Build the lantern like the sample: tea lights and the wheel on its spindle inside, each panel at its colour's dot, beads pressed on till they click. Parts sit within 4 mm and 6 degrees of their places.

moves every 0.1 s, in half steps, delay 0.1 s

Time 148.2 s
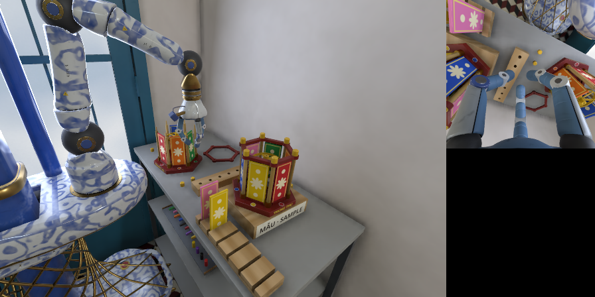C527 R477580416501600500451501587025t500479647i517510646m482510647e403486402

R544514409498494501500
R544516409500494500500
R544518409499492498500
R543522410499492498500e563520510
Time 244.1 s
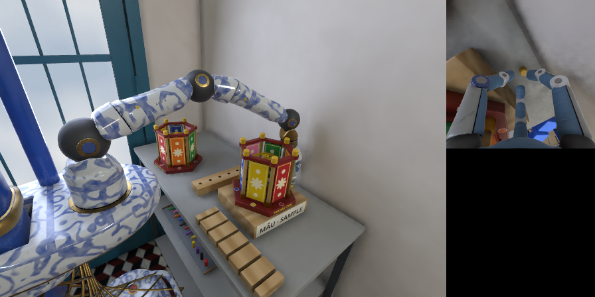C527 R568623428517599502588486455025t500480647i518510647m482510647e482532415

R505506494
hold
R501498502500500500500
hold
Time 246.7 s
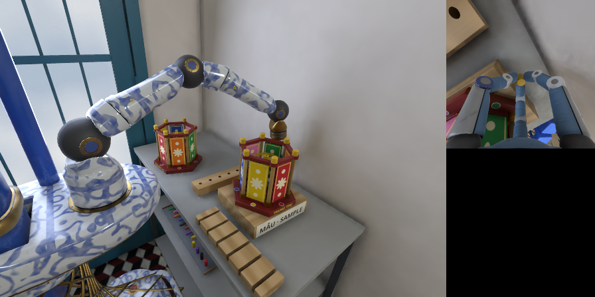C527 R556616436516599505588488454013t500486646i513507646m487507646e473520420

R418452544501486504500
R417454542499486506500
R417454542499484506500
R417454542498484504500
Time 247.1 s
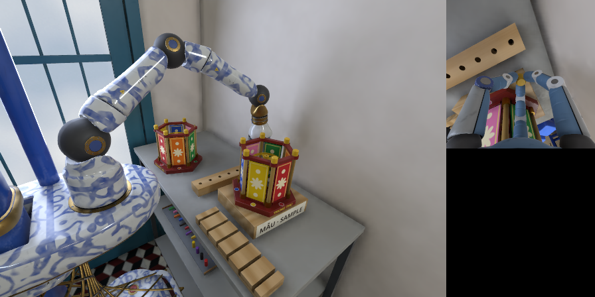C527 R541606444514599507592490463013t500486646i513507646m487507646e459507422

R416454541500484503500e436460501
R414456542501484504500
R414456542501484504500
R416456541501486504500
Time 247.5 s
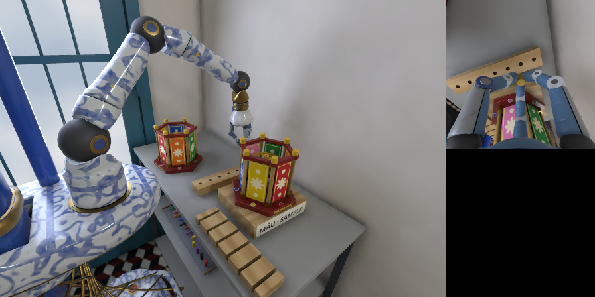C527 R519595455511599509597492476013t500486646i513507646m487507646e445497422

R416458541501484504500
R414460542501484504500
R414462542500484503500
R414464542500484503500
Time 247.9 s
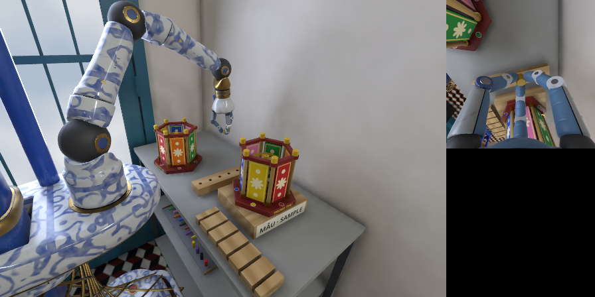C527 R500586464507599511599494487013t500486646i513507646m487507646e433489417

R411468542501484504500
R413472540502486503500
R416484541502486503500
R420496540502486503500
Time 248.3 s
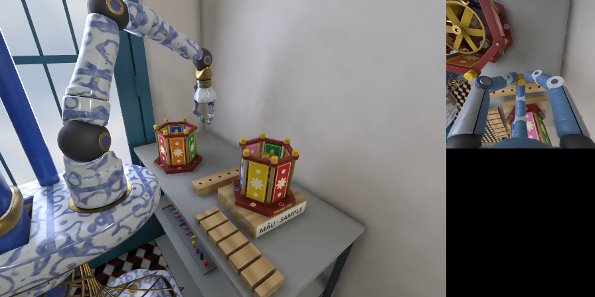C527 R480579473504599513600496499013t500486646i513507646m487507646e424485413

R446512528501490502500
R474522515
R490516507500498503500
R497506502
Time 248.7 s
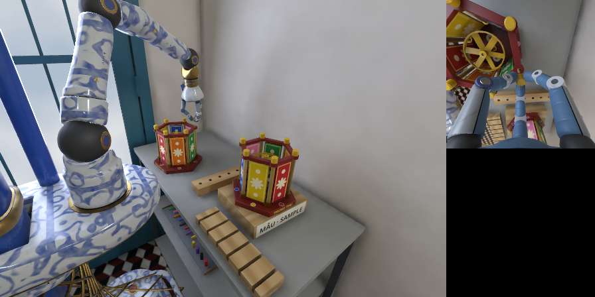C527 R468581480502599514600497507013t500486646i513507646m487507646e421485413

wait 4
R502498499
hold
R502500499
hold
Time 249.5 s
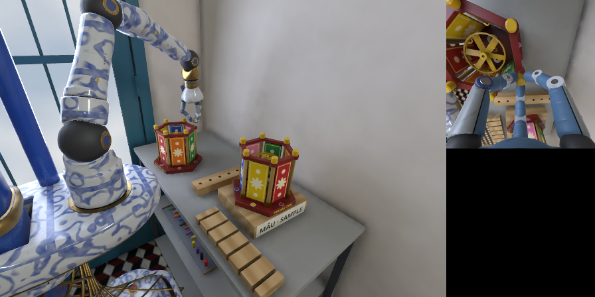C527 R468581480501599514600498507013t500486646i513507646m487507646e421485413

hold
hold
R500508503
R500516503
R500518503
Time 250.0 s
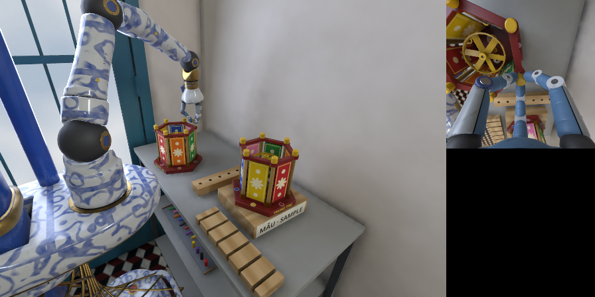C527 R468583480501599513600498507013t500486646i513507646m487507646e421485414

R500516500e496506511
R500510500
hold
hold
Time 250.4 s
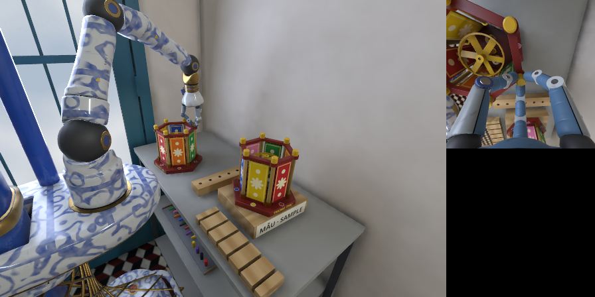C527 R468585480501599513600498507013t500486646i513507646m487507646e421486416

Ri490494495m511493494
Rt500506497i492495496m508495495
R499502498t500502499i497498499m503498499
R499504498t500499500i500501500m499500500
R500504500t500499500i501501500m499501500
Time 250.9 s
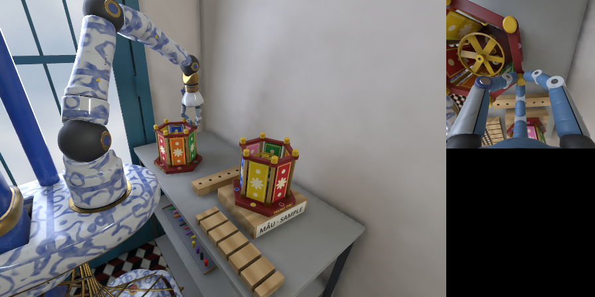C527 R468586480501599513600498507013t500486646i513507646m487507646e421486416

Rt500498500i501501500m499501500
Rt500498500i502501500m498501500
Rt500497500i503502500m497502500
Rt500497500m497502500
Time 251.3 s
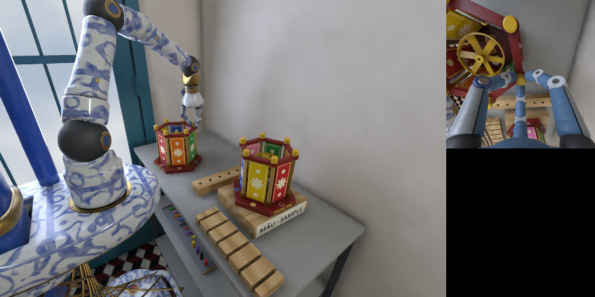C527 R468586480501599514600498507018t500483646i515508646m485508646e421487416

Rt500497500i502502500
Ri502501500m498501500
R500496500t500498500
R500478500
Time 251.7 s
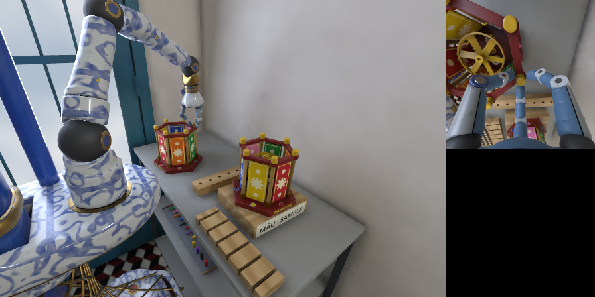C527 R468586480501599514600498507025t500480646i518510646m482510646e421487416

R497458502t500502500i498499500m502499500
R482456519493500500500t500504500i496498500m504498500
R464466539487500502500
R450492557484502502500t500504500i496498500m504498500
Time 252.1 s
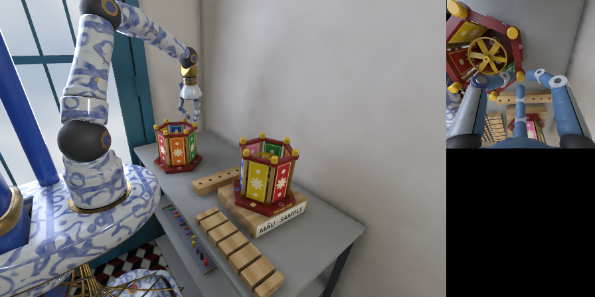C527 R465578483501599510600498507021t500482646i516509646m484509646e419486415

R447510562486502501500t500504500i496498500m504498500
R454516552491500502500i496498500m504498500
R470514533496500501500t500504500i496498500m504498500
R487506512498500501500t500504501i496498500m504498500
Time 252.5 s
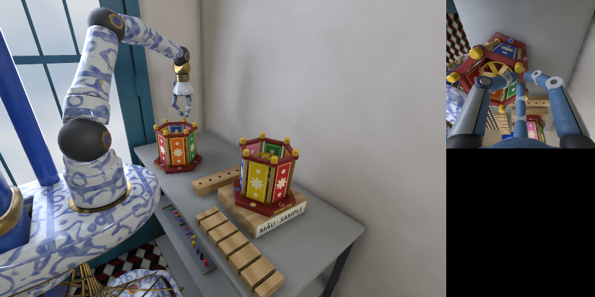C527 R454580495500600501600500507012t500486646i512507646m488507647e416493425

R495500504t500504501i496498500m504498500
R500500500t500504500i496497500m504497500
Rt500505500i496497500m504497500
Rt500505500i496497500m504497500
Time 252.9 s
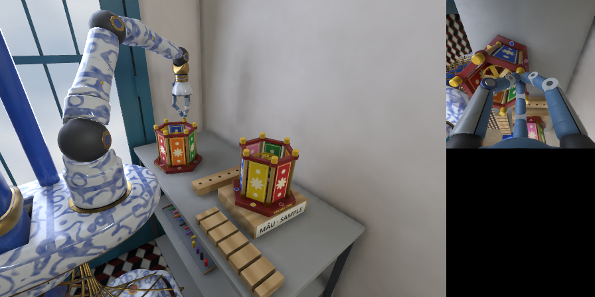C527 R453580496499600500600501507002t500491647i508504647m492504647e416495427

R500506500t500504498i495497497m505497497
R500514500t500506497i493496496m507496496
R500522500
R500524500
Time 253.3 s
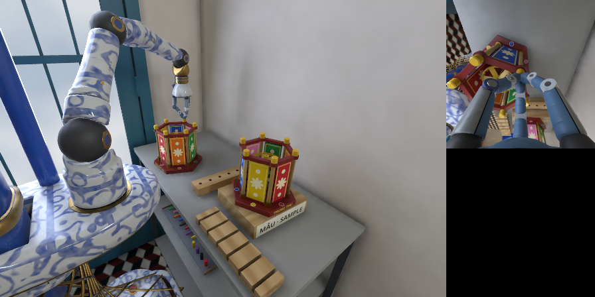C527 R453583496499600500600501507000t500493647i506503647m494503647e416495428

R500524500
R500530500t500508497i491496496m509496496
Rt500508496
R500526500
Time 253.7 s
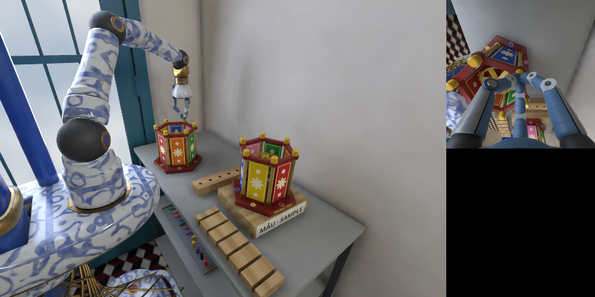C527 R453583496500600501600500507000t500492647i506503646m494503646e416495428

R501506502
R505484496
R528478471t500508496i490495495m509495495
R554482442t500509496i489494494m511494494e512474473
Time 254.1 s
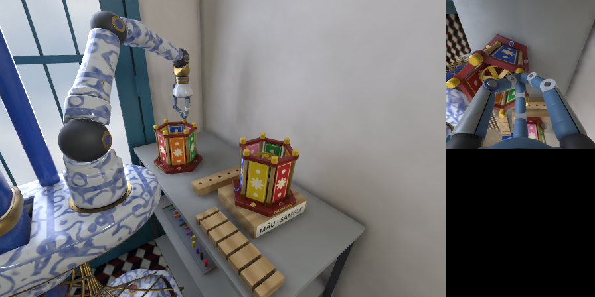C527 R454581495499600500600501507000t500493647i506503647m494503647e416495427

R566494431t500510495i488493493m512493493e516476471
R561504434t500511495i487493492m513493492
R537512460t500511494i486492491m514492491
R512514486t500512493i485492490m515492490
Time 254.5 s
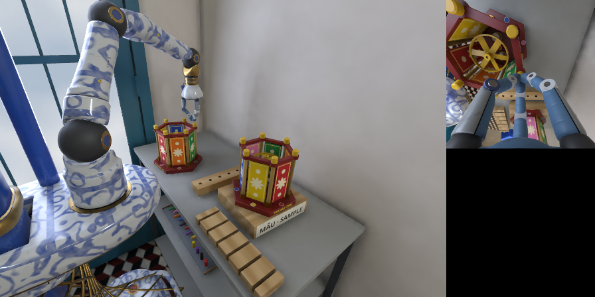C527 R467581481499600501600501507000t500493647i506503647m494503647e420490421

R500520500t500510495i488493493m512493493
R498524501t500504498i495497497m505497497
R500526500t500506497i492496496m508496496
R498530501t500508496i491495495m509495495
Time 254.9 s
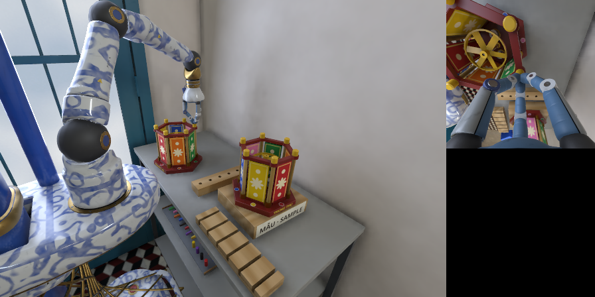C527 R468583480500600501600500507000t500492647i506503647m494503647e421490421

R498530501
R498526501
R498506501
R498484494
R488478461
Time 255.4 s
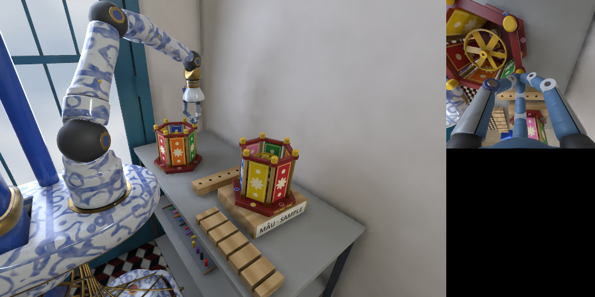C527 R468583480500600501600500507000t500493647i506503647m494503647e421490421

R475482424t500508496i490494494m510494494
R472494409t500509495i489494493m511493493
R474504415t500510495i488493493m512493493
R484510449t500511495i487492492m514492492
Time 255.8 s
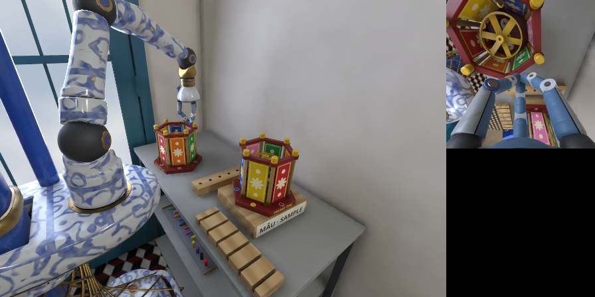C527 R464580467500600501600500507000t500493647i506503647m494503647e418482408

R495514484t500512494i486492491m515492491
R500520500t500510495i488493493m512493493
R500524500t500504498i494497497m505497497
R499526498t500506497i492495496m507495496
